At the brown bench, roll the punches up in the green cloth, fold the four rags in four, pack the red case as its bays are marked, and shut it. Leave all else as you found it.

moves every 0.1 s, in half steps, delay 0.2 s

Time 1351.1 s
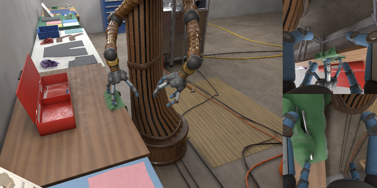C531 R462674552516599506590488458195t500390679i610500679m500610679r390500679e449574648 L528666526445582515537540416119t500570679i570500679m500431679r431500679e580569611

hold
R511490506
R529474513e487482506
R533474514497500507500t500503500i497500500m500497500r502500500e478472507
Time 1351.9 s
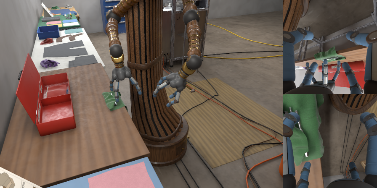C531 R467671555509600503590493458192t500394680i605500680m500605680r394500680e446569651 L528666526445582515537540416119t500570679i570500679m500431679r431500679e579569611

R505506504488500532500t500502501i497500501m500497501r503500501e498502495
R506506507488500532500t500509502i487500503m500487503r513500503e501506492
R506508507488500532500t500502499i498500499m500498499r503500499e515518499
R507508505487500534500t500507498i494500498m500494498r507500498e517524496
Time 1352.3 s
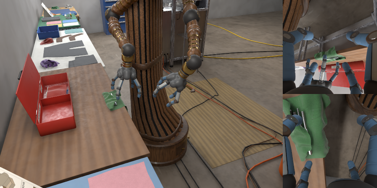C531 R467673555485599495590511457181t500399680i600500680m500600680r401500679e444567651 L528666526445582515537540416119t500570679i570500679m500431679r431500679e579569611

R504508506487500534500t500507499i496500498m500495498r504500498e513526488
R504508506488500532500t500509500i492500499m500491499r508500499
R504508506488500532500t500508500i497500500m500496500r504500500e517532483
R504512506487500534500t500501500i496500500m500496500r504500500e514534473
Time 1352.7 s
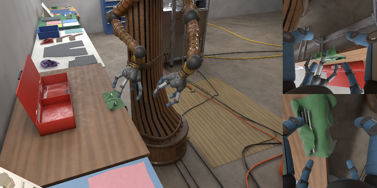C531 R468674556462591486585529456165t500407679i592500680m500592679r409500679e447571650 L528666526445582515537540416119t500570679i570500679m500431679r431500679e579568611

R505520504487500534500t500499500i496500500e521540472
R505522504488500532500t500501500
R507522505490500533500t500503500
R507524505489500534500t500504500i494500500m500492500r508500500
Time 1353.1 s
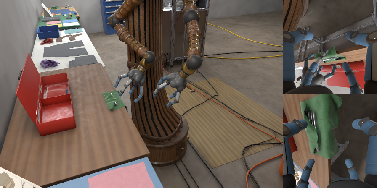C531 R468677556441578478576544452154t500412679i587500679m500586679r414500679e451578646 L528666526445582515537540416119t500570679i570500679m500431679r431500679e579569611

R507524505487500534500t500501500i500500499m500499500r501500500
R505524504488500532500t500503500i495500500m500495500r505500500
R505524504488500532500t500500499i503500500m500503500r497500500
R501524503489500530500r497500500
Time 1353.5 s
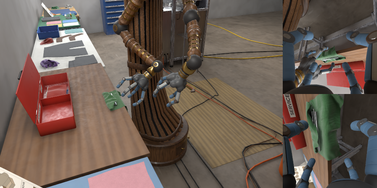C531 R469681556424558472563557448146t500415679i582500679m500581679r419500679e459588640 L528666526445582515537540416119t500570679i570500679m500431679r431500679e579569611

R496524500489502528500t500499500
R490524498489502528500
R488524498489500528500
R479516494492500521500
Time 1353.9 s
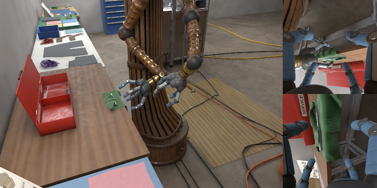C531 R469686556413536468549566442148t500416678i584500679m500584679r416500679e468597633 L528666526445582515537540416119t500570679i570500679m500431679r431500679e579569611

R460506487
R444500483
R441500482
R456492488
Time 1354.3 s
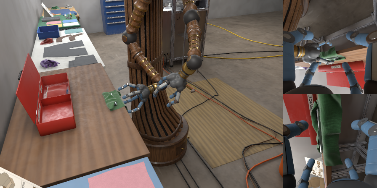C531 R463689554408520466538569438149t500416679i585500679m500584679r416500679e474602628 L528666526445582515537540416119t500570679i570500679m500431679r431500679e579569611

R480478497
R499476502
R503486503
hold
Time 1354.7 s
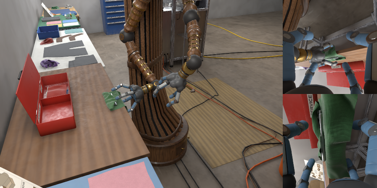C531 R454687551408521466538569439149t500416679i585500679m500584679r416500679e469599629 L528666526445582515537540416119t500570679i570500679m500431679r431500679e579569611

hold
hold
R505494504
R511488506
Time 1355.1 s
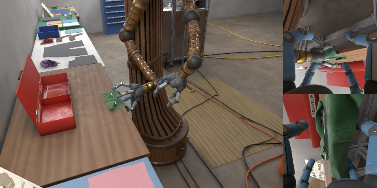C531 R455686551408521466539569439149t500416679i585500679m500584679r416500679e468598630 L528666526445582515537540416119t500570679i570500679m500431679r431500679e579569611

R512484507
R512484507
R512486507e507500509
R511488506e510502512
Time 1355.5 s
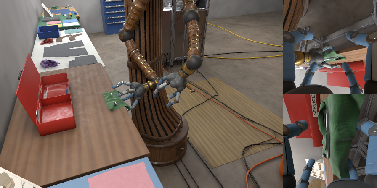C531 R457683552408521466539569439149t500416679i585500679m500584679r416500679e468598631 L528666526445582515537540416119t500570679i570500679m500431679r431500679e579569611

R511488506e503500503
R511488506e492498493
R505484504
R501482503501500498500
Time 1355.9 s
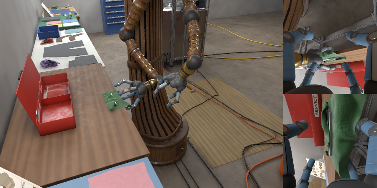C531 R459681553408521466539569439149t500416679i585500679m500584679r416500679e469598633 L528666526445582515537540416119t500570679i570500679m500431679r431500679e579569611

R499480504e495492513
R497480503501500498500e499492519
R497480503501500498500e498492516
R499482502501500498500
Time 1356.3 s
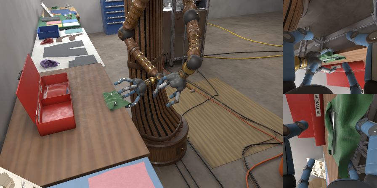C531 R460677553409523466540569439149t500416679i585500679m500584679r416500679e467596633 L528666526445582515537540416119t500570679i570500679m500431679r431500679e579569611

R499490502
hold
R497498501498500499500
R499498502
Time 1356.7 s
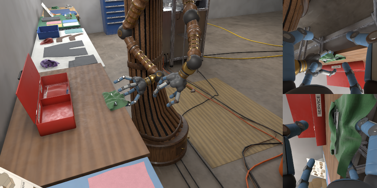C531 R460674553409524467540569440149t500416679i585500679m500584679r416500679e466595636 L528666526445582515537540416119t500570679i570500679m500431679r431500679e579568611

hold
hold
hold
R504492506499500504500
R510482508497500507500
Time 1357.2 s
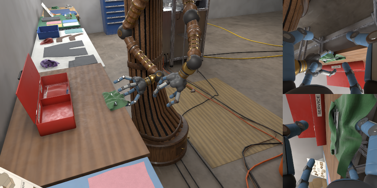C531 R460674553409524466541568439149t500416679i585500679m500584679r416500679e466595636 L528666526445582515537540416119t500570679i570500679m500431679r431500679e579569611

R512478507496500509500
R512478507496500509500
R509478505496500509500
R503476503497500507500
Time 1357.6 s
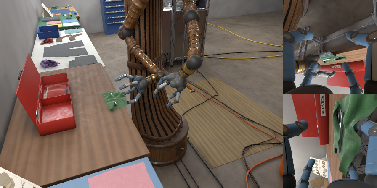C531 R462671554408519466537569438149t500416679i585500679m500584679r416500679e467595636 L528666526445582515537540416119t500570679i570500679m500431679r431500679e579568611

R499474504496500509500
R499474504496500509500
R494474500
R488474498
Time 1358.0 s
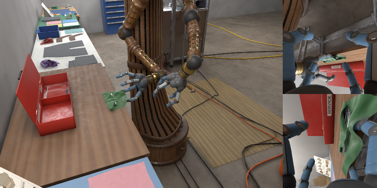C531 R463665554407512465533570437149t500416679i585500679m500584679r416500679e467595635 L528666526445582515537540416119t500570679i570500679m500431679r431500679e579568611

R484476496
R484478496
R490486498
hold
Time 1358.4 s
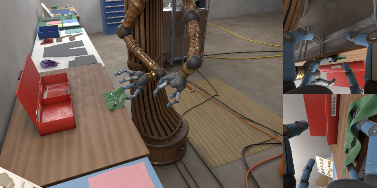C531 R460660553407511466532570436149t500416679i585500679m500584679r416500679e464593636 L528666526445582515537540416119t500570679i570500679m500431679r431500679e579568611

hold
hold
hold
hold
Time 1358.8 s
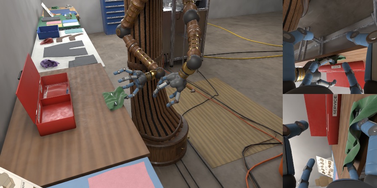C531 R459659553407511466532570436149t500416679i585500679m500584679r416500679e463593637 L528666526445582515537540416119t500570679i570500679m500431679r431500679e579568611

R491496501t500497500i502500500m500503500r497500500
R482494497501500498500t500498500r498500500
R477494498501500496500t500494500i506500500m500507500r494500500
R479494499t500498500i502500500m500502500r498500500
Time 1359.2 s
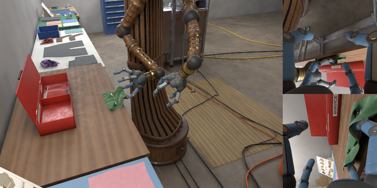C531 R458659552407511466532570436152t500414679i586500679m500585679r414500679e463592637 L528666526445582515537540416119t500570679i570500679m500431679r431500679e579568611

R479494499499500497500t500494500i506500500m500506500r494500500
R478494496500500496500t500499500i502500500m500501500r498500500
R478494496501500496500t500494500i507500500m500506500r493500500e494490511
R478494496501500496500t500499500i502500500m500502500r498500500e500492517
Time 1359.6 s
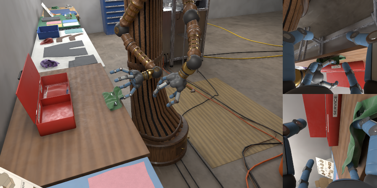C531 R454658551407513466533570437162t500409679i591500679m500591679r409500679e461590638 L528666526445582515537540416119t500570679i570500679m500431679r431500679e579568611

R478494496501500496500t500494500i506500500m500507500r494500500e497492514
R478494496501500496500t500498500i502500500m500502500r498500500
R478494496501500496500t500493500i507500500m500507500r493500500
R478494496502498494500t500498500i502500500m500502500r498500500
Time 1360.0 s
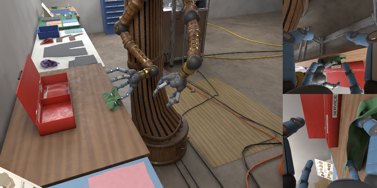C531 R449657550407517466535570437172t500404679i596500679m500596679r404500679e460588641 L528666526445582515537540416119t500570679i570500679m500431679r431500679e579569611

R478494496t500494499i506500499m500506499r494500499
R480494497501500496500t500493500i508500500m500508500r492500500
R487494500t500493500
Rt500496500i504500500m500504500r496500500
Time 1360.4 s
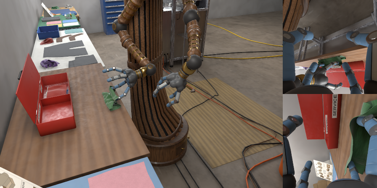C531 R444656548408520466538569439183t500399679i601500679m500601679r399500679e457585642 L528666526445582515537540416119t500570679i570500679m500431679r431500679e579569611

hold
R501500503
hold
hold
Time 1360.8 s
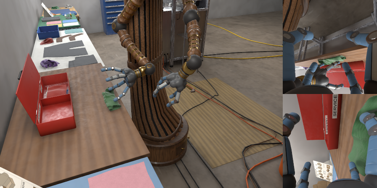C531 R443655548408521466538569439195t500393679i607500679m500607679r393500679e456584643 L528666526445582515537540416119t500570679i570500679m500431679r431500679e579569611

hold
hold
R499500502505500487500t500502500i498500500m500498500r502500500
R499502502510500474500t500505502i494500502m500494502r506500502
R500502504509500469500t500502500i499500500m500499500r502500500
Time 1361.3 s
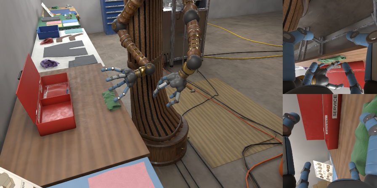C531 R443656548408522466539569439195t500393679i607500679m500607679r393500679e456585643 L528666526445582515537540416119t500570679i570500679m500431679r431500679e579569611

R500502504509500469500t500502501i497500501m500498501r503500501
R499502502511500470500t500508502i488500503m500488503r512500503e467466507
R499502502511500470500t500503499i498500499m500498499r502500499
R499502502511500470500t500502498i500500498r500500498
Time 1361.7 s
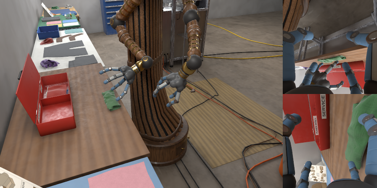C531 R444657549416545469554563444188t500396680i603500680m500604680r397500680e453579647 L528666526445582515537540416119t500570679i570500679m500431679r431500679e579569611

R499502502511500470500t500500498i502500497m500503497r498500497
R499510502509498469500t500499500i501500499m500501499r500500499
R499520502509498471500t500506502i490500502m500490502r510500502
R497524501511500472500t500502500i498500500m500498500r501500500e493488506
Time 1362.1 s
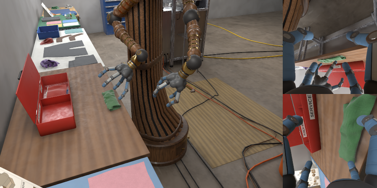C531 R444659548428565474567554449180t500401679i599500679m500600679r401500679e448572649 L528666526445582515537540416119t500570679i570500679m500431679r431500679e579568611

R496524500511500472500t500503500i497500500m500497500r503500500e496492505
R497524501510500474500t500507500i490500501m500490501r511500501e491490501
R497524501510500474500t500502499i500500499m500499499r500500499e497494503
R497524501509500471500t500503500i495500500m500496500r505500500e497494501
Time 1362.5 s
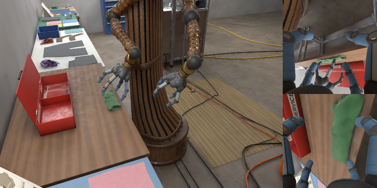C531 R444665548443580479577543453172t500404679i595500680m500596680r406500679e446569651 L528666526445582515537540416119t500570679i570500679m500431679r431500679e579569611

R497524501508500473500t500497500i505500499m500504499r494500499e501500503
R497514501506500485500t500498500m500503499e504504501
hold
R501498503
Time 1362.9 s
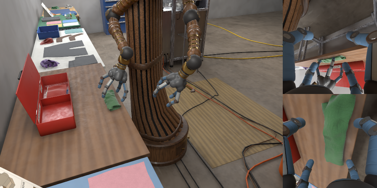C531 R444671549460590485584530455167t500406679i592500679m500593680r408500679e445568652 L528666526445582515537540416119t500570679i570500679m500431679r431500679e579569611

hold
R499500502501500498500t500499500i501500500
R497506501504500489500
R496512500508500479500i501500500m500501500r499500500e496502494
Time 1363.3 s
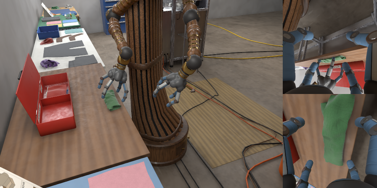C531 R444671548460591486584530456170t500405679i594500679m500595679r405500679e446568652 L528666526445582515537540416119t500570679i570500679m500431679r431500679e579568611

R496514499507500475500e509512499
R496514499508500473500t500499500i501500500r498500500e503510493
R496514499510498474500m500501500e501514485
R496516499509500476500e510524485
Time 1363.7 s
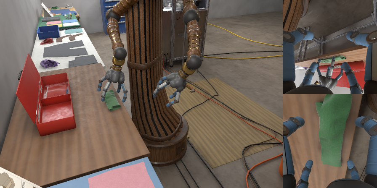C531 R444674548475596490588519457172t500404679i595500679m500596679r405500679e446569651 L528666526445582515537540416119t500570679i570500679m500431679r431500679e579569611

R498518499507500481500e517526489
R500518500503500486500e517524489
R503520503504500489500e507518488
R503520503504500491500
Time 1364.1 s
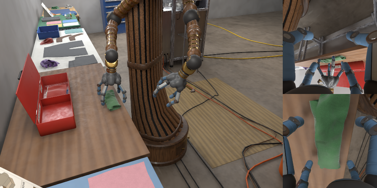C531 R444678548491600496591507458173t500403679i596500679m500596679r404500679e448573649 L528666526445582515537540416119t500570679i570500679m500431679r431500679e579569611

R507512505
R512504507
R516500508
R516498508
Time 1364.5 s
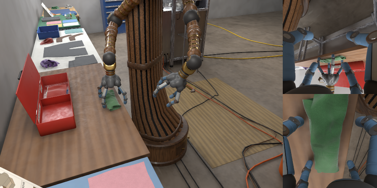C531 R445682548496600498591503458173t500403679i596500679m500596679r403500679e449575647 L528666526445582515537540416119t500570679i570500679m500431679r431500679e580569612

R514498507499500502500e496494500
R514500507e488488498
R514500507e493494497
R514500507
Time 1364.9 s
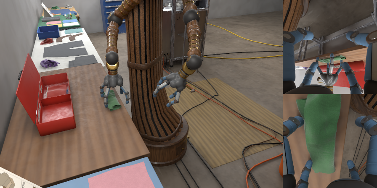C531 R449682550495600498591503458173t500403679i596500679m500596679r403500679e449575648 L528666526445582515537540416119t500570679i570500679m500431679r431500679e580569611

Rr501500500
R505498504t500501500
R503498503500500500500
hold
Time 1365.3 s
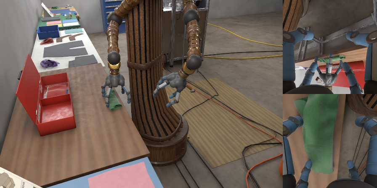C531 R451682550495600498591503458174t500403679i596500679m500596679r403500679e449574649 L528666526445582515537540416119t500570679i570500679m500431679r431500679e579569611

Rr502501500
Rt500501500
R506500502
R511500506r502501500
R512498507e493494497
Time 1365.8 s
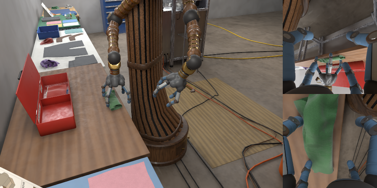C531 R451682550495600498591504458173t500403679i596500679m500596679r403499679e449574649 L528666526445582515537540416119t500570679i570500679m500431679r431500679e579569611

R512498507e484490492
R512500507e489494494
R512500507e497500497
R512500507r502502501
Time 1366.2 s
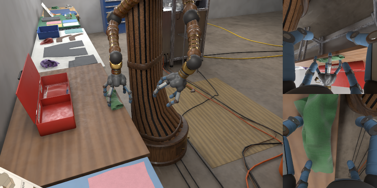C531 R453682551495600498591504458173t500403679i596500679m500596679r403499678e448572649 L528666526445582515537540416119t500570679i570500679m500431679r431500679e579569611

R512500507t500502500
R509498504
hold
hold
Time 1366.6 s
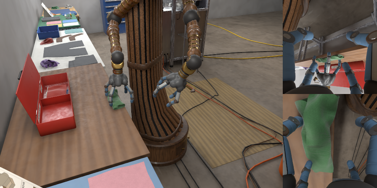C531 R456682552495600498591504458173t500404679i596500679m500596679r403500679e448572650 L528666526445582515537540416119t500570679i570500679m500431679r431500679e580569612

hold
R496502500499500504500t500502501i498500500m500497501r504500501e492496493
R488504498496500509500t500506501i492500501m500490501r510500501e486492491
R486504497496500511500t500513502i482500502m500480502r519500502
R486504497496500509500t500520501i472500501m500471501r528500501
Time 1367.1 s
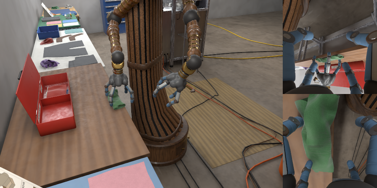C531 R456682552494600497591504458171t500405679i596500679m500596679r404500679e447572650 L528666526445582515537540416119t500570679i570500679m500431679r431500679e579569611

R490502498497500507500t500520499i471500499m500472499r528500499
R494502500498500506500t500492498i510500498m500512498r491500498
R496504500498500506500t500493499i498500498m500496498r503500498
R496502500498500506500t500499500i492500498m500489498r508500499
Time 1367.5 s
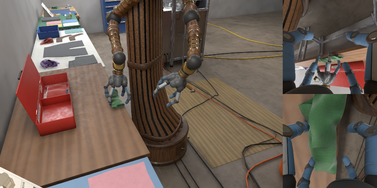C531 R452683551487599495590510458123t500425680i568500680m500567680r428500680e447572649 L528666526445582515537540416119t500570679i570500679m500431679r431500679e579569611

R496500500498500506500t500505500i490500499m500489499r509500499
R496500500498500506500i504500500m500505500r497500500
R496502500498500506500t500495499i519500500m500522500r483500500e494500493
R496502500498500506500t500504499i509500500m500511500r493500500e487494489
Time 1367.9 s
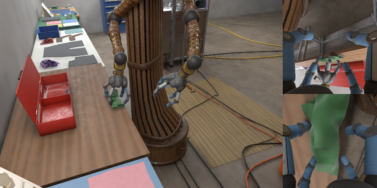C531 R451684550483598493590513458121t500421679i564500679m500562679r433500679e448572650 L528666526445582515537540416119t500570679i570500679m500431679r431500679e579569611

R494502500498500506500t500499500i508500500m500509500r493500500e493498491
R496500500498500506500r498500500e500502496
R496500500497500507500t500498500m500503500
R497500501498500506500t500501500i500500499m500500499r500500499
